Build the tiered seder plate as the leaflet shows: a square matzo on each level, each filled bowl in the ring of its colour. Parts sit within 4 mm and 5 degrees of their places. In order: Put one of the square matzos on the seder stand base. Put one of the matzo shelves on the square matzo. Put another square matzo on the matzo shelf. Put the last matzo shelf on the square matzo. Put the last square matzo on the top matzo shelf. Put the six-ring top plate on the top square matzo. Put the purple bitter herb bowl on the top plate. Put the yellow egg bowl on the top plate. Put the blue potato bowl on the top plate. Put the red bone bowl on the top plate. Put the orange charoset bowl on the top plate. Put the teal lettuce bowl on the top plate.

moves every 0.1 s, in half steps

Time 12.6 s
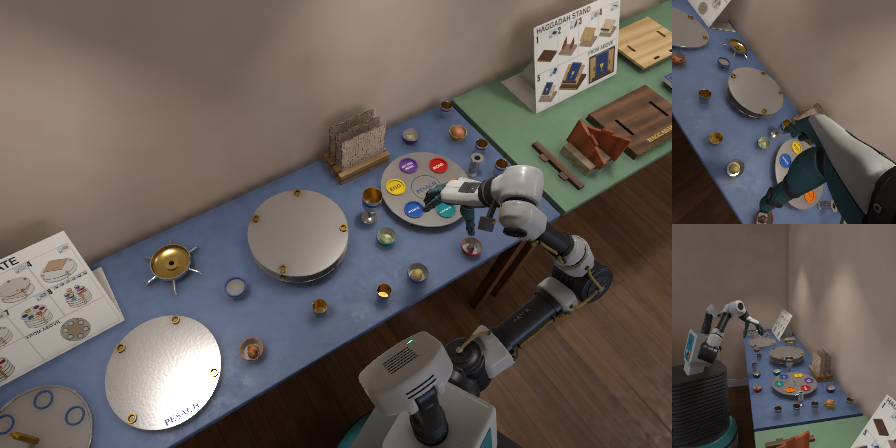C559 R568739396500600500418500557096t515488623i521606624m504606625r487607622l472604602e642748364

R499494497
E510499
E535497
E568494
E597492
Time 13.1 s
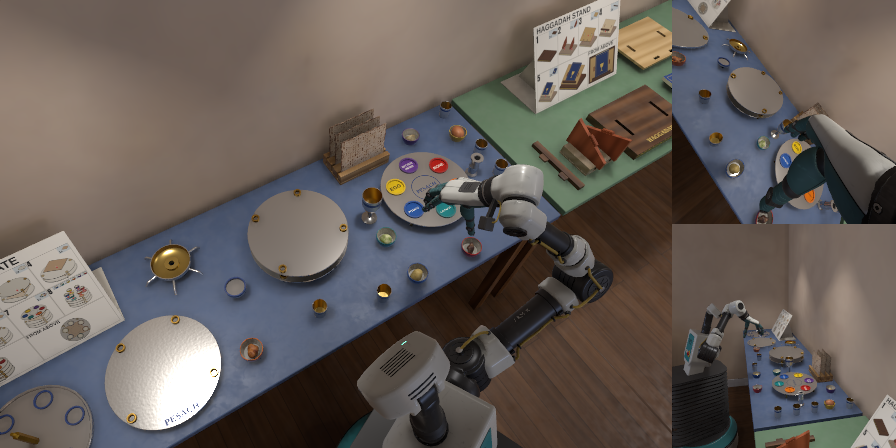C559 R568739396500600500418500557096t515488623i521606624m504606625r487607622l472604602e642747364

E610491
E606491
E583493
E550495
hold
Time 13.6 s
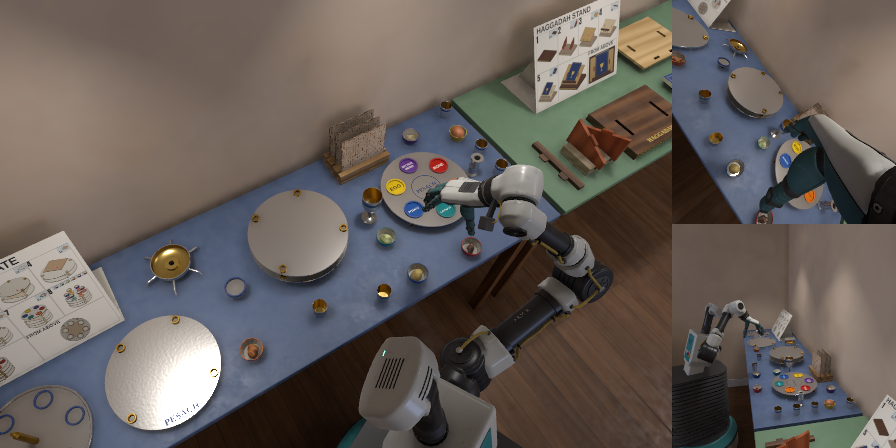C559 R568739396500600500418500557096t515488623i521606624m504606625r487607622l472604602e642747364

hold
hold
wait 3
E496501
E479501
E450503
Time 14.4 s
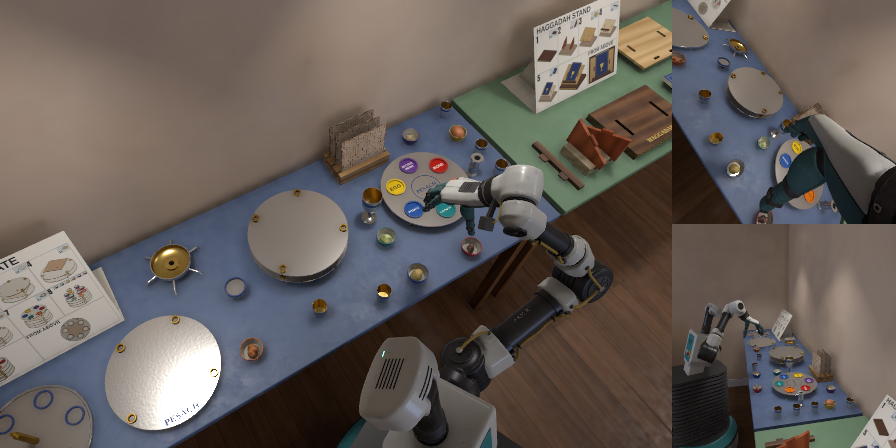C559 R568739396500600500418500557096t515488623i521606624m504606625r487607622l472604602e642747364

E417504
E387506
E367506
E359507
E363507
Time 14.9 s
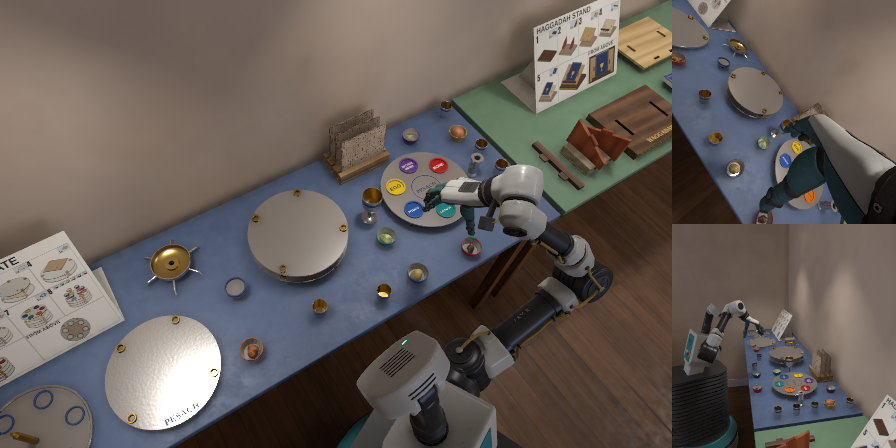C559 R568739396500600500418500557096t515488623i521606624m504606625r487607622l472604602e642747364

E382506
E411504
E447502
hold
hold
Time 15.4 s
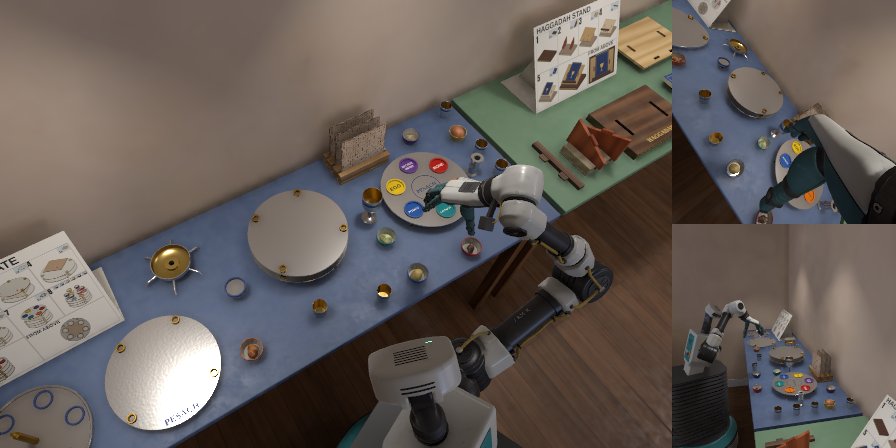C559 R568739396500600500418500557096t515488623i521606624m504606625r487607622l472604602e642747364

hold
hold
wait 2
E502502
E518515
E546537
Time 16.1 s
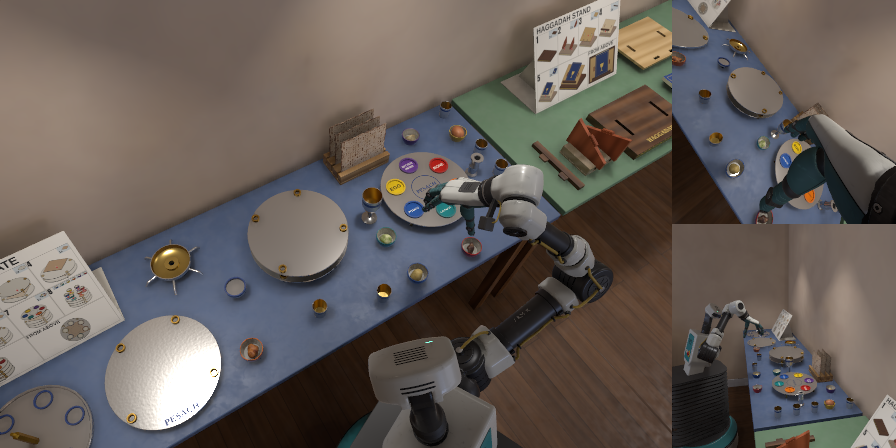C559 R568739396500600500418500557096t515488623i521606624m504606625r487607622l472604602e642747364

E573558
E586568
E575559
hold
hold
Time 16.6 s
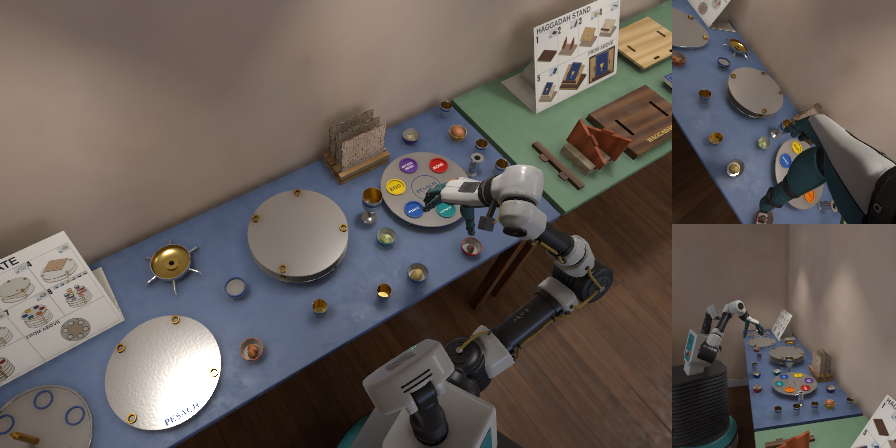C559 R568739396500600500418500557096t515488623i521606624m504606625r487607622l472604602e642747364

hold
hold
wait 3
R500494496
R502488494e498502511
R502476494502500501500e500492512
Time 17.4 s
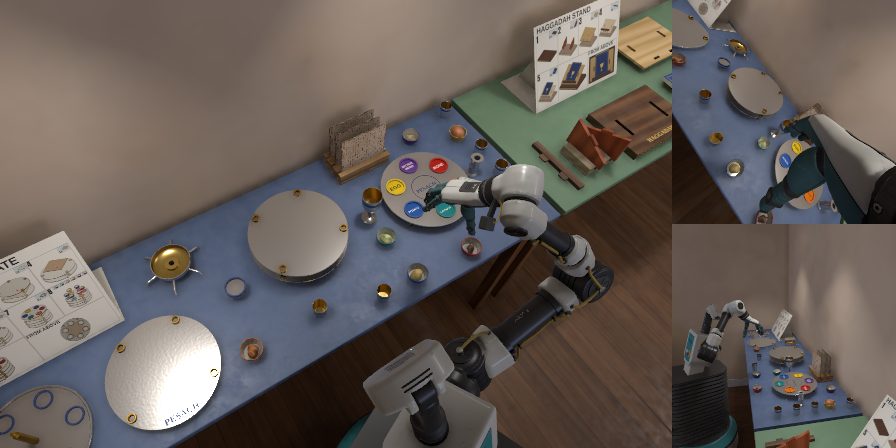C559 R568738396500600500418500557096t515488623i521606624m504606625r487607622l472604602e642747364

R503464495e500480514
R502456494e501472517
R500448496e504456509
R500440496e510436492
R499436497e514424481
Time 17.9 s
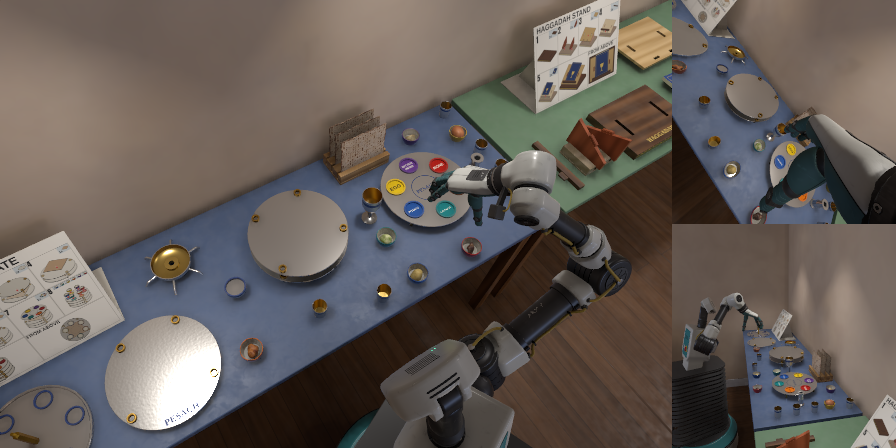C559 R569728395500600500418499557096t515488623i521606624m504606625r487607622l472604602e645735362

R499440494502500501500e511436490
R498448496e506452501
R498454499e504464512
R498454499e505458508
R497454498e505458508
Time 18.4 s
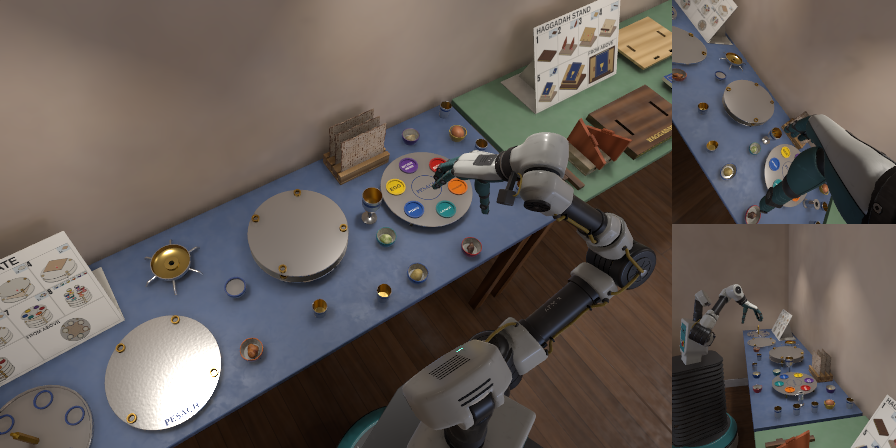C559 R569714395499600501418499557096t515488623i521606624m504606625r487607622l472604602e647719359

R498452496e505452503
R498454496e504458505
R497456498e503458507
R497456498e504462509
R497454498e503456502
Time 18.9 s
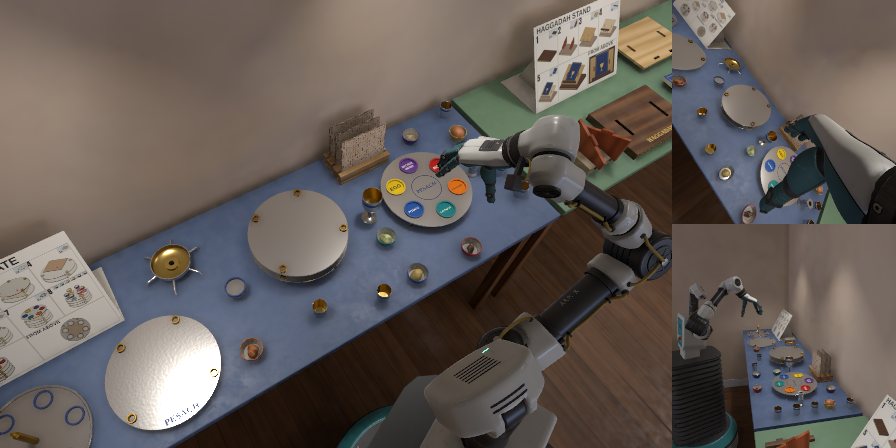C559 R569704395499600501418499557096t515488623i521606624m504606625r487607622l472604602e649705358

R497452498e505448496
R497454498e504452500
R497456498e503454502
R496460500500500500500e501460505
R496458500e502458504
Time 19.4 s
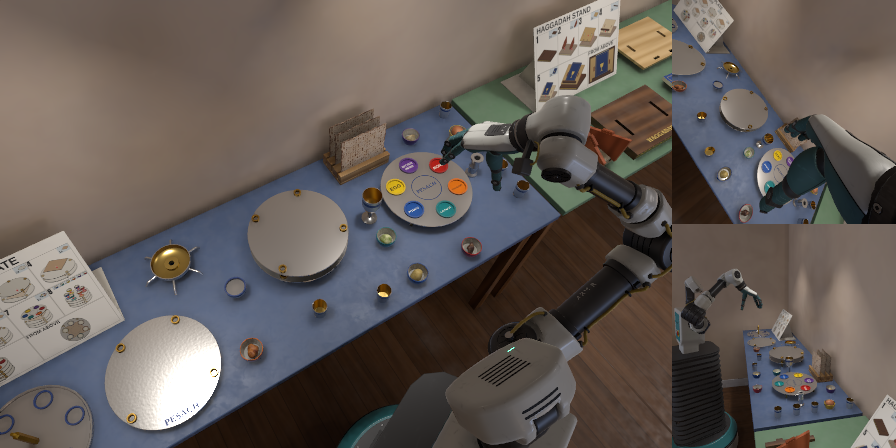C559 R569694395499600501418499557096t515488623i521606624m504606625r487607622l472604602e651691355

R496456500e503456502
R496454500e503452499
R494458499500500500500e501460505
R494458499e502458504
R496460500e501460505
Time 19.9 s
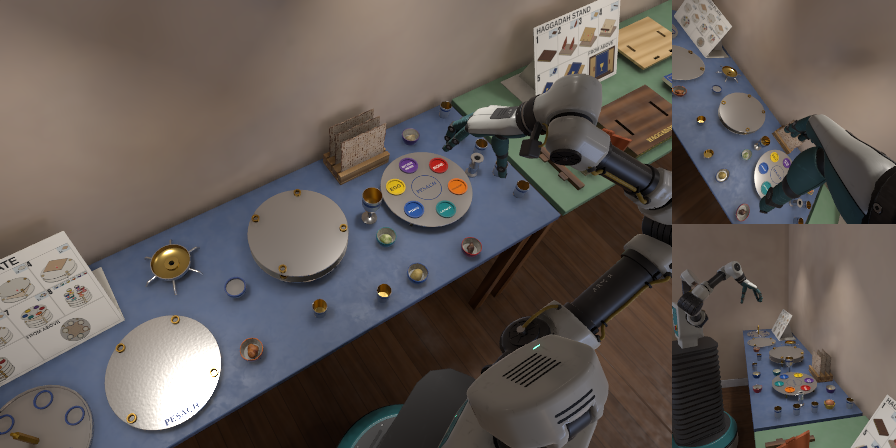C559 R569683395499600500418499557096t515488623i521606624m504606625r487607622l472604602e651678353

R496466500e502472513
R496474500498500499500e498496529
Re498506529
hold
R494498499
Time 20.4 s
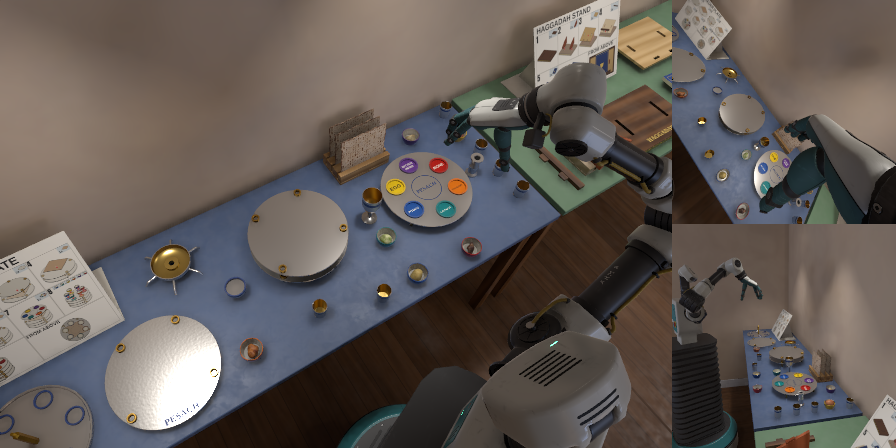C559 R569679396500600499418500557096t515488623i521606624m504606625r487607622l472604602e651674357

hold
hold
hold
hold
R494494506502500501500
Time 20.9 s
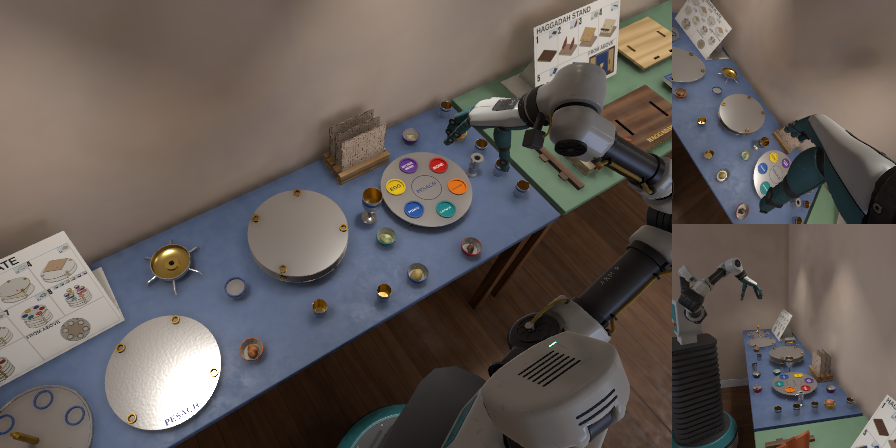C559 R569679396500600500418500557096t515488623i521606624m504606625r487607622l472604602e652673356

R490492520501500505500
R484490542500502512500
R478490566500504516500
R477494589499508521500
R476504609500510523500
